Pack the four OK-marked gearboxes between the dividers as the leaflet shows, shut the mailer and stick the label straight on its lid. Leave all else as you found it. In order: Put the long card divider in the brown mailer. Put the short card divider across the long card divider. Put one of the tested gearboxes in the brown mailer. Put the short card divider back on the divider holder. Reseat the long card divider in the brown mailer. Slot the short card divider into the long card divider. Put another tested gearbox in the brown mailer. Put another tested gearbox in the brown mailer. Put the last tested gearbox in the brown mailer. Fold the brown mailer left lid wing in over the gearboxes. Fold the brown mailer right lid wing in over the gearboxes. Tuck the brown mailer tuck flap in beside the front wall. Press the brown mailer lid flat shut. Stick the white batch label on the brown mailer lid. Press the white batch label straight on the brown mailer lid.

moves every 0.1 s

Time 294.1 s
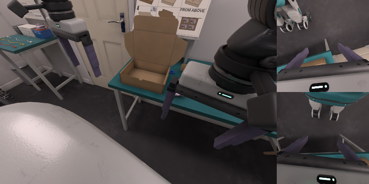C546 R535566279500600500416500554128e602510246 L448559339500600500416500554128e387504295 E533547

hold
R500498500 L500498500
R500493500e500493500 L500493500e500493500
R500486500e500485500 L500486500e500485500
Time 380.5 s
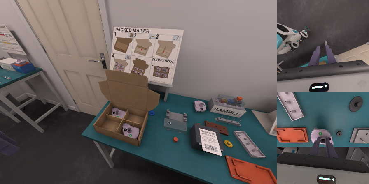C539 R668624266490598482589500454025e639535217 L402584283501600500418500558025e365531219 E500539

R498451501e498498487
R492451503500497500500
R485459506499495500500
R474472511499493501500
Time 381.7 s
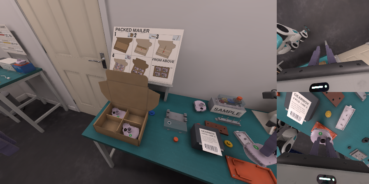C539 R620602288504598480598500520025e640538228 L402584283500600500418500558025e365531219 E500539

R450502524500463500500e496512543
R451502524500461500500e493510544
R453502523500460501500e489510544 L500500500
R456502522500460501500e487510541
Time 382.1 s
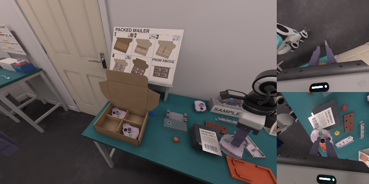C539 R599604298515598485569500572025e636543247 L402584282500600500418500558025e365531219 E500539

R457502522500460501500e483507542
R457501522500460500500
R456501522500460500500
R456501522500460501500e479498535
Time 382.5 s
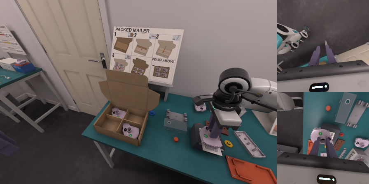C539 R580604308521598496515500599025e628546265 L402584283500600500418500558025e365531219 E500539

R455502523500460501500e478493533
R453501524501460501500e473499533
R450502524500460501500e471502532
R447502525500462501500
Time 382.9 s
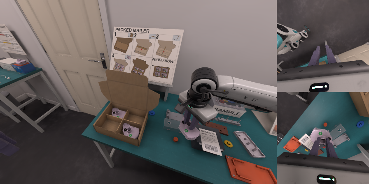C539 R559605318519598508456501590025e616545280 L402584283500600500418500558025e364531219 E500539

R446502526501464500500
R445502526501467501500
R445501525500470501500
R445502525500475501500
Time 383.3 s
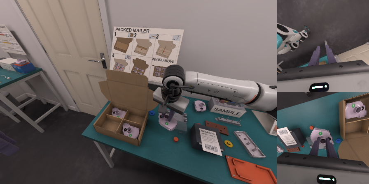C539 R534606329513598516419501559025e599545293 L402584283500600500418500558025e364531219 E500539

R445502525501479501500
R445501525501483500500
R446501524501487500500
R448502523501490501500
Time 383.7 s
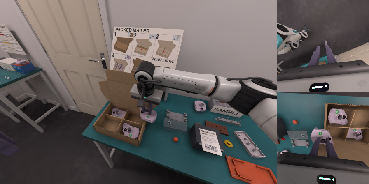C539 R511606339509598518407501538025e578544300 L402584283500600500418500558025e365531219 E500539

R451502522501492501500
R463501517501495501500
R476500512501497501500
R489500507
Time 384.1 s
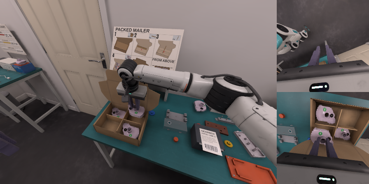C539 R496607346507598519405501530025e561544302 L402584283500600500418500558025e365531219 E500539

hold
R500500500
hold
hold
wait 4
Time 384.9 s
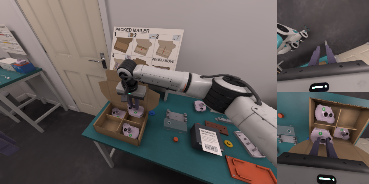C539 R496607346506598520405500531025e560544302 L402584283501600500418500558025e365531219 E500539

R500510499
R500521499
R501530499
R500534499
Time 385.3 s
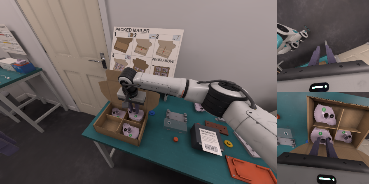C539 R496617346507598520405500531025e560547302 L402584283501600500418500558025e365531219 E500539

R500533500
R500530500
R500522500
R500514500500499500526
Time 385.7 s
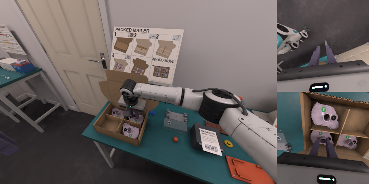C539 R496628346507598520405500531025e559554301 L402584283501600500418500558025e365531219 E500539

R500506500
hold
hold
hold
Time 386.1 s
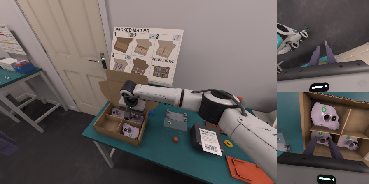C539 R496629346507598520405500530051e559554301 L402584283501600500418500558025e365531219 E500539

R500500500
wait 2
R500490500
R500478500
R502463499
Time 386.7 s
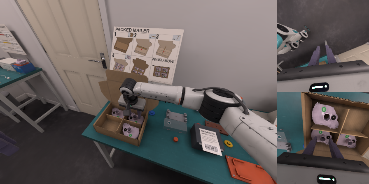C539 R496625346507598520405500530051e560552301 L402584283501600500418500558025e365531219 E500539

R506455497500501500500
R515459493
R524470488500502500500
R537482482499503500500e540498496
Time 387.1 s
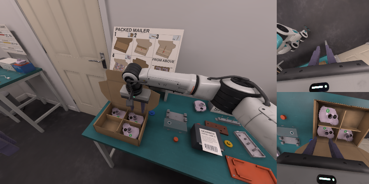C539 R502608343506598521405500532051e568544302 L402584283501600500418501558025e365531219 E500539

R548491477499503500503e549502492
R555498475499504500500
R559501476499506499500
R561503482499507499500
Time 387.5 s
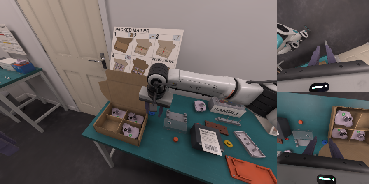C539 R525605333507598520407499538051e591544296 L402584283501600500418501558025e365531219 E500539

R563504490499508500505
R563505500499510500500
R562506510499510499507
R560506519499510499500
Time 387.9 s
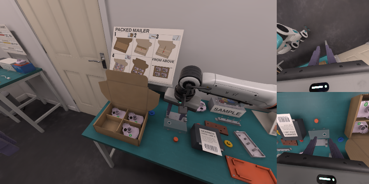C539 R552607333510598519413499550051e611545284 L402584283501600500418501558025e364531219 E500539

R557506526499511499500
R555507531500510499500
R553507534500509500500
R552507535500508500500
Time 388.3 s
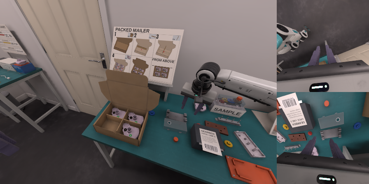C539 R576610345512598516422500562058e618545279 L402584283501600500418500558025e365531219 E500539

R551507536501507499500
R551506537501505499500
R551506536501504499500
R549506535501503499500
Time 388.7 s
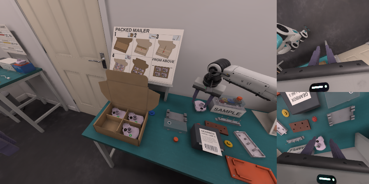C539 R599613361514598514427500569058e615546281 L402584283501600500418500558025e365531219 E500539

R544505533
R533503525501501499500
R521502517
R510501509
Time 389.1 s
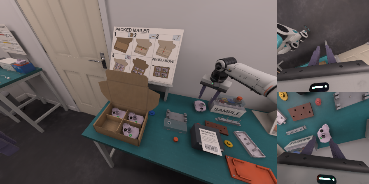C539 R614615372514598514429500570058e608546287 L402584283501600500418500558025e365531219 E500539

hold
hold
hold
R500510501
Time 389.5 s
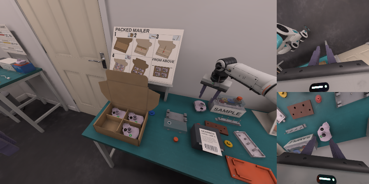C539 R615615372515598515429500570058e607546288 L402584283501600500418500558025e365531219 E500539

R500520501
R499526501
R499528501
R499525501
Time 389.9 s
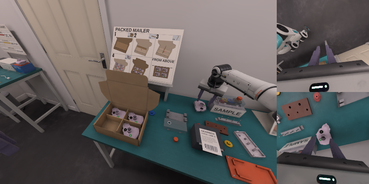C539 R614625373515598514429500570058e605550288 L402584283501600500418500558025e365531219 E500539

R500519500
R500510500
hold
hold
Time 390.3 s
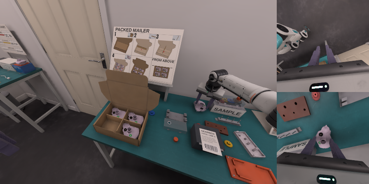C539 R614630373515598515429500570058e604553289 L402584283501600500418500558025e365531219 E500539

R500499500500500500460
R500500500500500500460
R500500500500500500460
hold
R500500500500500500460
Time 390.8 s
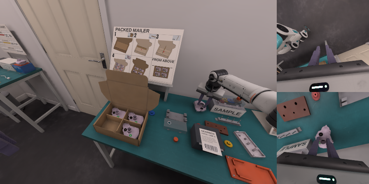C539 R614630373515598515429500570026e604553289 L402584283501600500418500558025e365531219 E500539

hold
hold
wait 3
R500489500
R500475500
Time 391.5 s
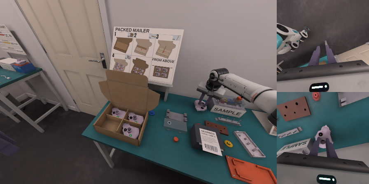C539 R614627373515598515429500570025e604552288 L402584283501600500418500558025e364531219 E500539

R500457500
R500445499
R497442497
R493448493
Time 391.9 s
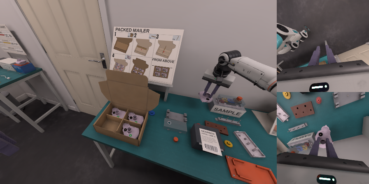C539 R613604372515598515429500570025e608542287 L402584283501600500418500558025e365531219 E500539

R484461486
R475474478
R464488468
R455497461
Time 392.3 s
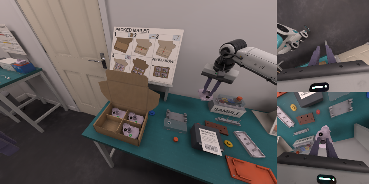C539 R601594361516598516429500570025e615538281 L402584283501600500418501558025e365531219 E500539

R450502457499500501500
R449503456
R449504455
R449504455
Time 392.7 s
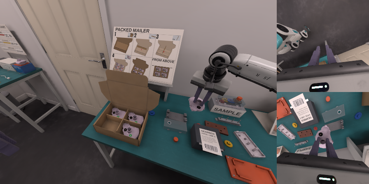C539 R579595342515598516429500570025e620539277 L402584283501600500418501558025e365531219 E500539

R450503456e497498504
R449503456e493499508
R448503456
R448503456
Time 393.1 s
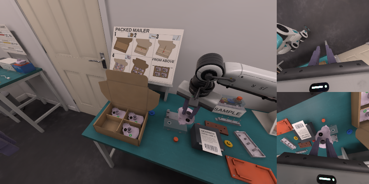C539 R557596323515598516429500570025e616539280 L402584283501600500418500558025e364531219 E500539

R450503457e477491520 Le500499500
R454503460e474488521
R465502469e476487517
R477502479e483489511
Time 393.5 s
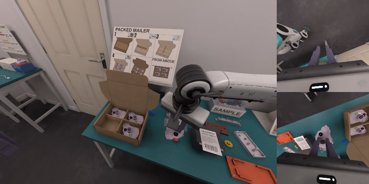C539 R541596307515598515429500570025e606535289 L402584283501600500418500558025e365531219 E500539

R488501490e492493505
R496501497e498496501
R499501499e500499500
hold
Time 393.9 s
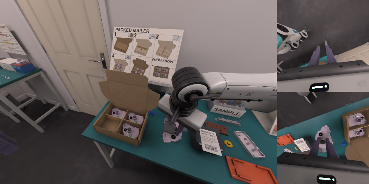C539 R539597306515598515429500570025e604533290 L402584283501600500418500558025e365531219 E500539

hold
B500500501
B500500510
B500500525
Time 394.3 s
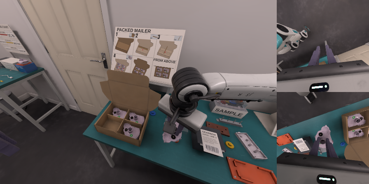C539 R539597306514598515429500570025e604534289 L402584283500600500418500558025e364531220 E500539

R499500500 L499500499 B500500542
R498500500 L499500499500499500500 B500500555
B500500563
B500500565
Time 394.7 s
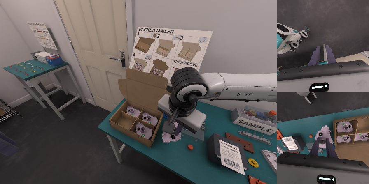C539 R539597306515598515429500570025e606534287 L402584282500600500418500557025e365531222 E500539

B500500561
B500500552
L500500500 B500500538
B500500521
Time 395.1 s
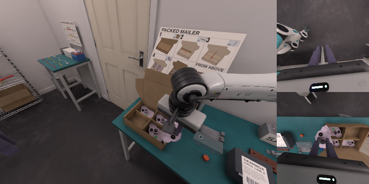C539 R539597306515598515429500570025e604534289 L402584282501600500418500557025e365531220 E500539

hold
R501500500 L501500501
hold
hold
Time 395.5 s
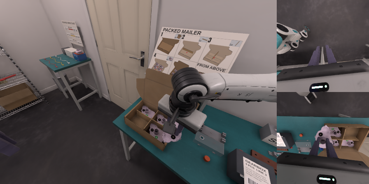C539 R539597306515598515429500570025e604534290 L402584283500600500418500557025e364531219 E500539

hold
R494502506500503500500
R488504513500507500500
R481505519500514500500
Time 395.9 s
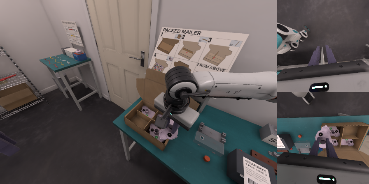C539 R535599310516598513434501576025e600534292 L402584283500600500418500557025e364531219 E500539

R477506523501522500500
R478506522501530500500e468497514
R480505519501536500500e470490511
R483504517501539501500e472495509
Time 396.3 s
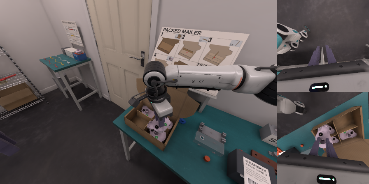C539 R526601318521598504477501597025e586533298 L402584283500600500418500557025e365531219 E500539

R484504515501539501500e477503507
R485504513501539501500e478503506
R485504512501539500500e479504505
R484504513501539500500
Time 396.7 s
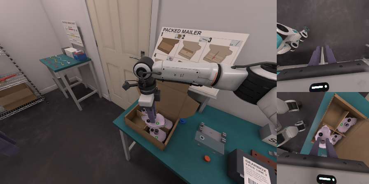C539 R519603324520598492536500593025e576534301 L402584283500600500418500557025e365531219 E500539

R483504514500538500500
R482505516501538500500
R479506518501538500500
R476506522501532500500
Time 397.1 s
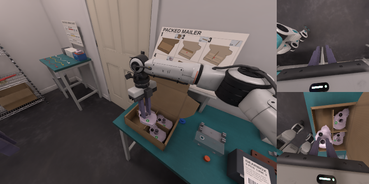C539 R510605332513598482581500558025e566537302 L402584283500600500418500557025e364531219 E500539

R475506524501525500500
R479506521501516500500
R485504515501509501500
R492502508
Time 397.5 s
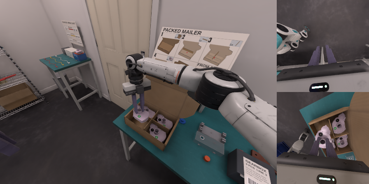C539 R502607339508598480592501539025e553539302 L402584283500600500418500557025e365531219 E500539

hold
hold
hold
R500510501
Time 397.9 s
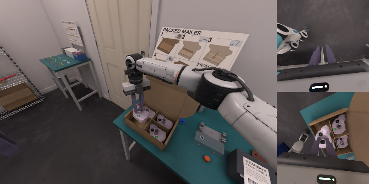C539 R502608340508598481592501539025e552539302 L402584283500600500418500557025e364531219 E500539

R500521501
R500530500
R500534501501501500500
R500534501
